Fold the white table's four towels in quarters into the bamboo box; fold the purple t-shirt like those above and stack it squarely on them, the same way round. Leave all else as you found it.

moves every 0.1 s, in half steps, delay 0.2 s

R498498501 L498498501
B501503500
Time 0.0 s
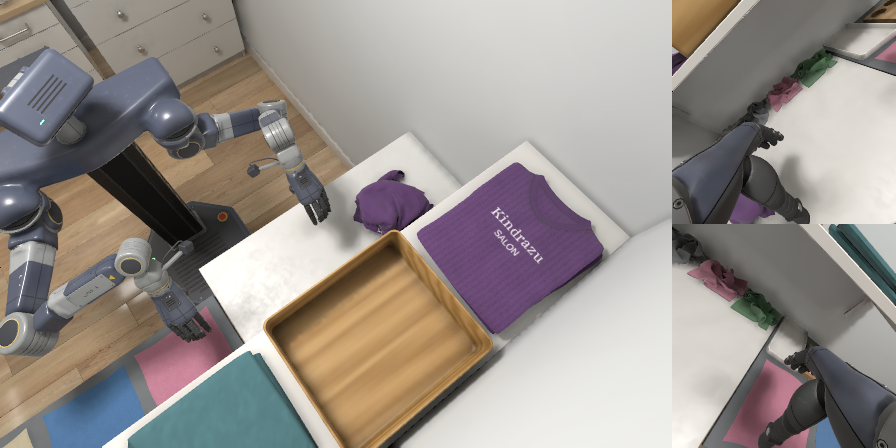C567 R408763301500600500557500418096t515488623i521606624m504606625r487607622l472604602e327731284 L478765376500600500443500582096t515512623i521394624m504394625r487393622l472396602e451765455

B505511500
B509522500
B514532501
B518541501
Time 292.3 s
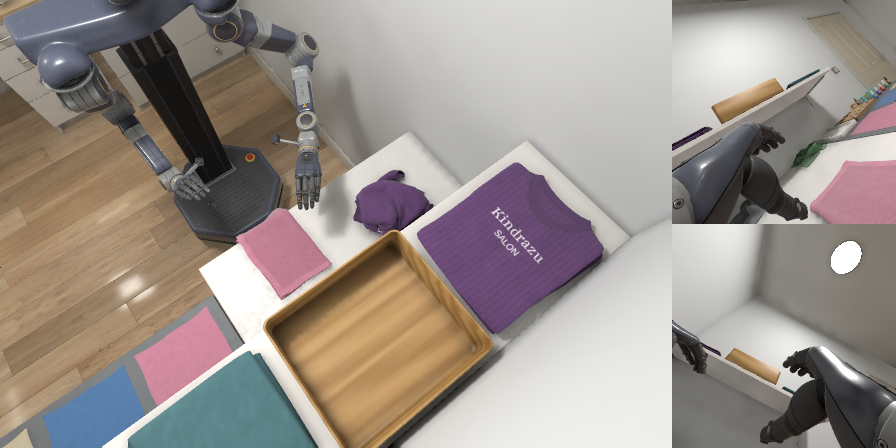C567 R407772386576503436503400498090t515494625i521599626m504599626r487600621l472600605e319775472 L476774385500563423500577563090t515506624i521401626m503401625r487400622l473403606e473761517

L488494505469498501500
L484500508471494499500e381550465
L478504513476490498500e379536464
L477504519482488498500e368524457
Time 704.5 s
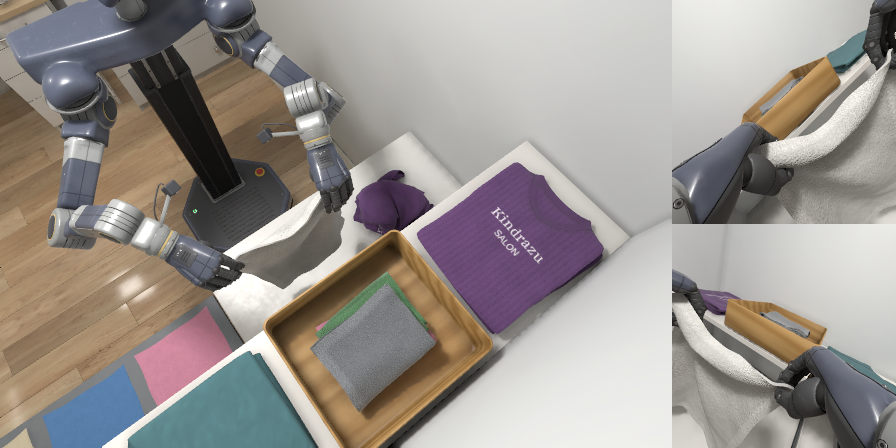C567 R446708315546589506572467439000t516543623i521557625m504555624r488551622l472553609e344721344 L496709351512594469467534588000t516459623i520442626m504445625r488450622l472448609e493730438

R496506501501504504500 L503532505505496503500
R496506499501504504500 L503534505506496501500
R496506499501504504500 L501532504504496501500t501482493
R496506501501504504500 L503528505504496501500i498514495
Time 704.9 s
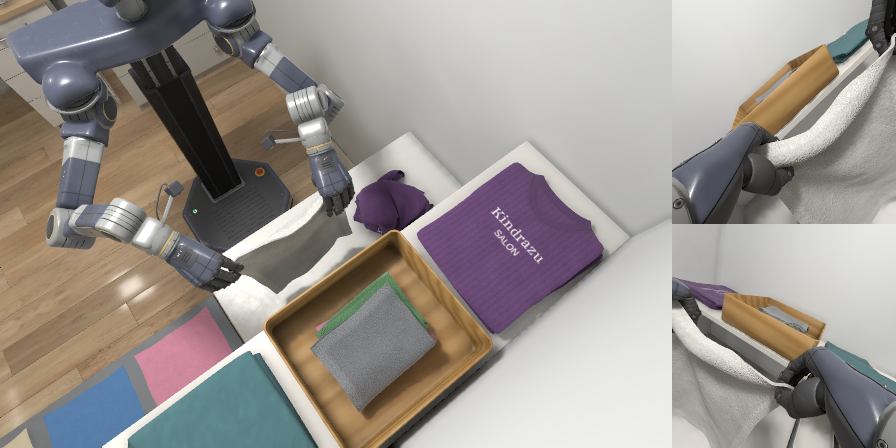C567 R445710315543590505571469437000t516543623i521557625m504555624r488551622l472553609e344721344 L497716351511595472465530589000t516459623i522442626m504445625r488450622l472448609e493733439

R496504501501502504500 L503524505504498501500l500501500
R498502501 L501518504i499515494m500505497r500501500
R498502501500502502500 L500510502502498500500
L500502502
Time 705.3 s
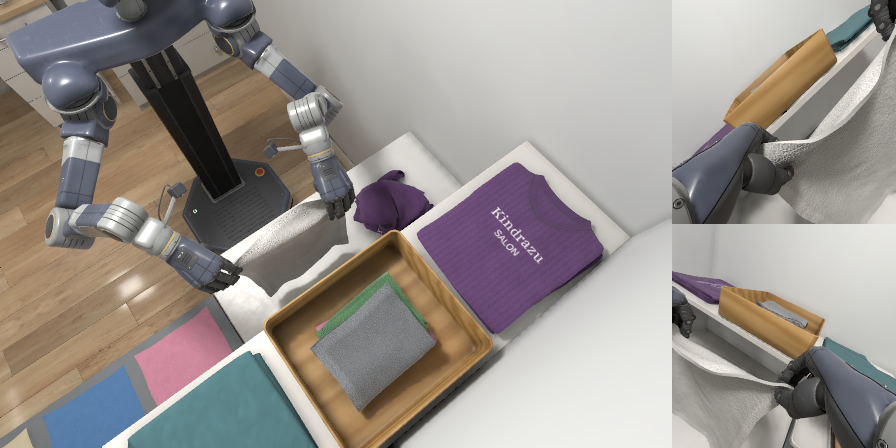C567 R444711314541591505571472435000t516543623i521556625m504555624r488551622l472553609e344720343 L498722352511596475463528589000t516458623i521442626m504445625r488450622l472448609e492736441

R498498501500500500500 L498500501500500500500t501482492
hold
L499498504m501505498
R499498504
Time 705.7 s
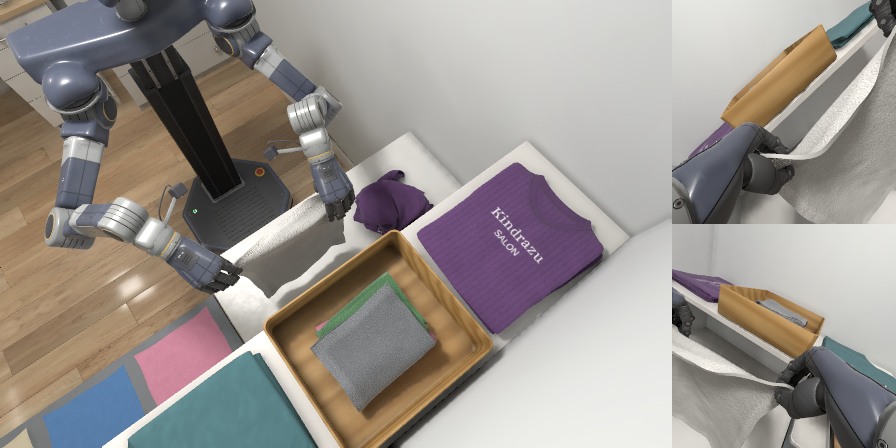C567 R444711314540592505570473434000t516543623i521556625m504555624r488551622l472553609e344720343 L498723352511596475462527589000t517458623i522442626m504445625r488451622l472449609e491737441

hold
hold
hold
hold
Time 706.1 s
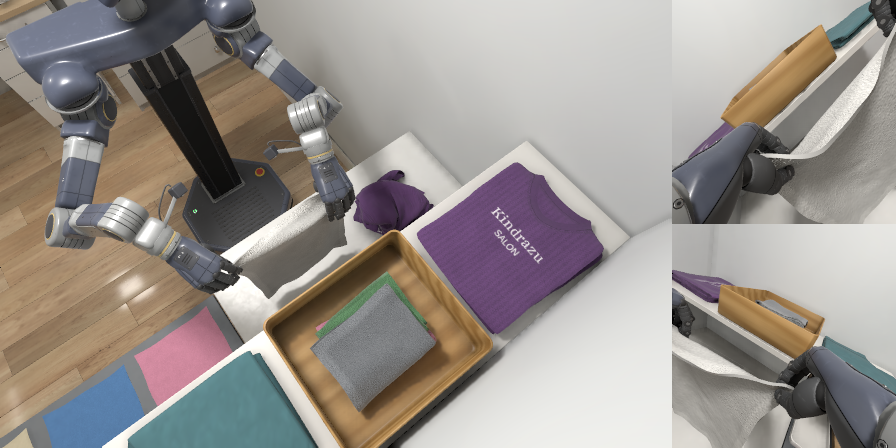C567 R444711314540591505570473434000t516543623i521556625m504555624r488551622l472553609e344720343 L498723352511596475462527589000t517458623i522442626m504446625r488451622l472449609e491737441

hold
hold
hold
hold
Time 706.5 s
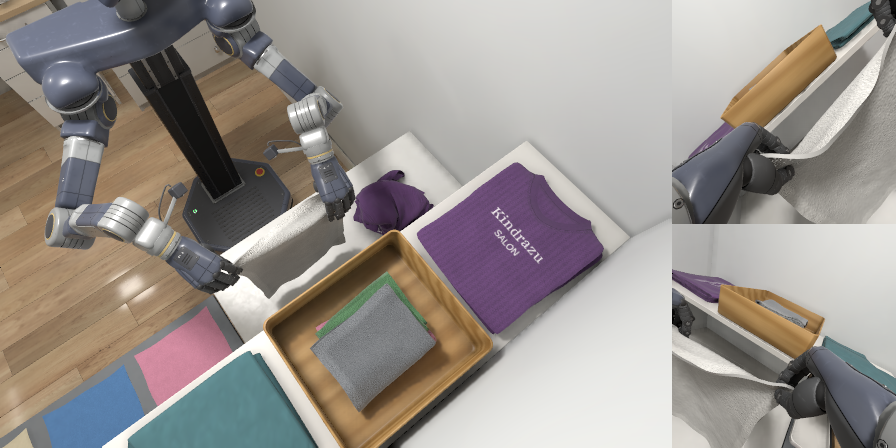C567 R444711314540591505570473434000t516543623i521556625m504555624r488551622l472553609e344720343 L498723352511596475462527589000t517458623i522442626m504446625r488451622l472449609e491737441

hold
hold
hold
hold
hold
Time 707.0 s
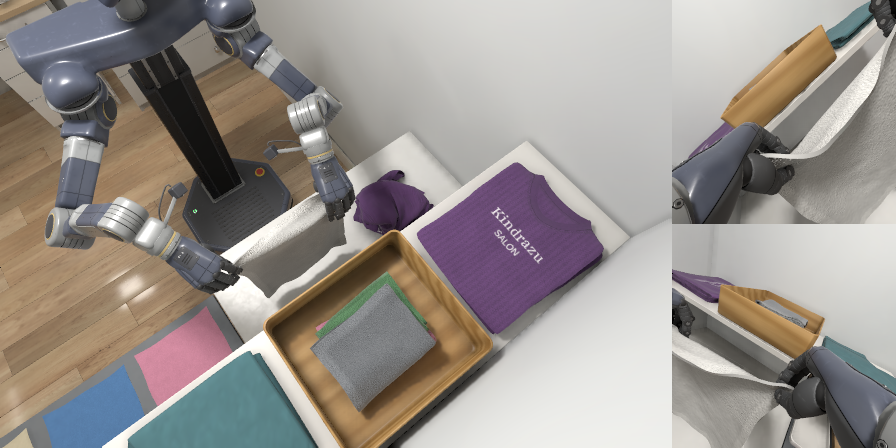C567 R444711314540591505570473434000t516543623i521556625m504555624r488551622l472553609e344720343 L498723352511596475462527589000t517458623i522442626m504446625r488451622l472449609e491737441

R500502502 L500504502
R501508504 L498514501e502506509
R501516506 L497526503
R501522506 L497536503
R500528508 L495546505
R497534512e488522507 L492548508500502500500
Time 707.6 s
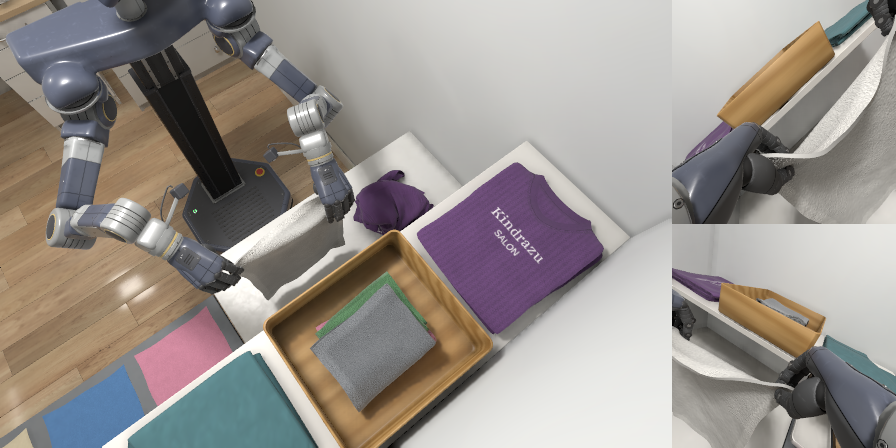C567 R444714315540591505570473434000t516543623i521556625m504555624r488551622l472553609e344722344 L497727352511596475462527589000t517458623i522442626m504446625r488451622l472449609e491741443

R492536515502500500500 L491546512
R487536519503498503500 L487542518502502500500
R484536525503498505500 L484540525503502503500
R480538530503498505500 L480538530505502503500
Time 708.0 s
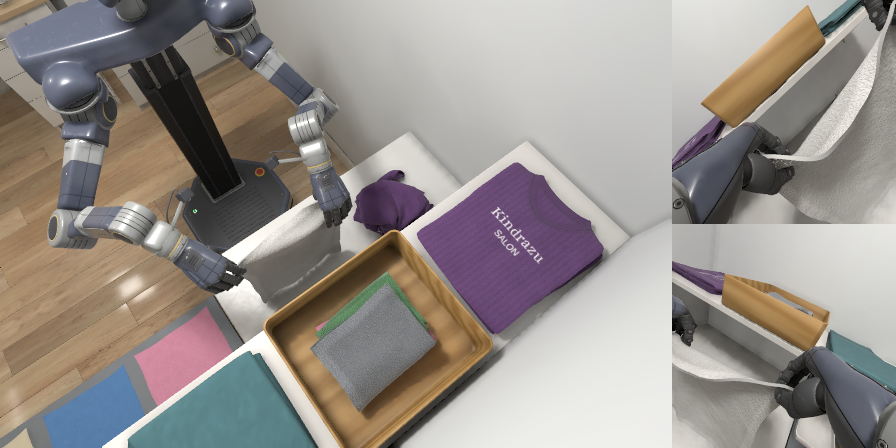C567 R443722317540592506570473434000t516543623i521556625m504555624r488551622l472553609e341728346 L496738353510596475463527589000t517458623i522442626m504446625r488451622l472449609e487749448

R477538536503498503500 L477538536506502501500
R474536539503498503500 L476536539506502501500
R471536542503498503500 L471534542
R473536543503498505500e473524518 L471534542504500501500
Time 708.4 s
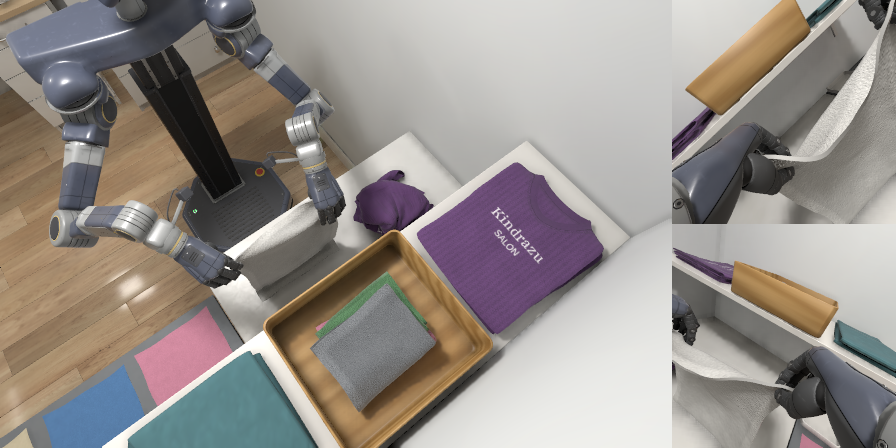C567 R440730323537592508572477435000t516543623i521556625m504555624r488551622l472553609e337733348 L492746359509597478464523590000t517458623i522442626m504446625r488451622l472449609e485754452

R473538543503498505500 L471536542506502501500
R473538541503498503500 L473536541506502501500e480526532
R474538539503498505500 L476536539506502501500
R477536536504498507500 L477536536505502503500
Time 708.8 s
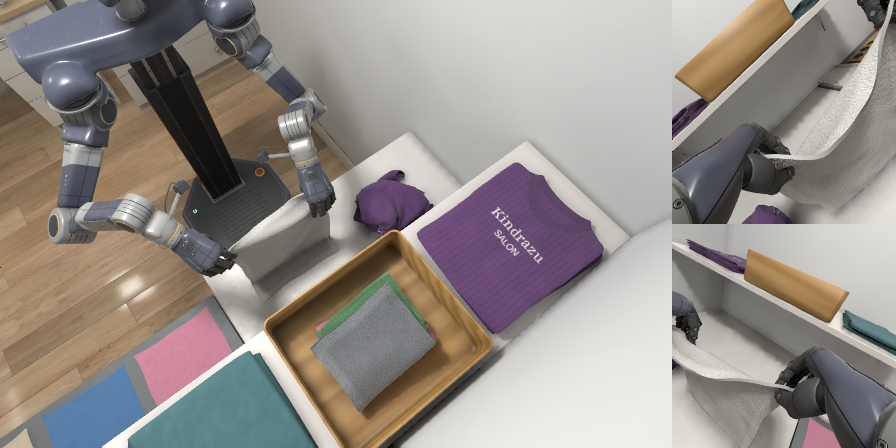C567 R432739333534593511574481435000t516543623i521556625m504555624r488551622l472553609e330742355 L485755369507598482465520591000t517458623i522442626m504446625r488451622l472449609e478763461

R479536534504498507500 L477538534507502504500
R479538534504498507500 L477538534510502502500
R477538534504498507500 L477538534508502502500
R477538534504498509500 L477538534508502502500
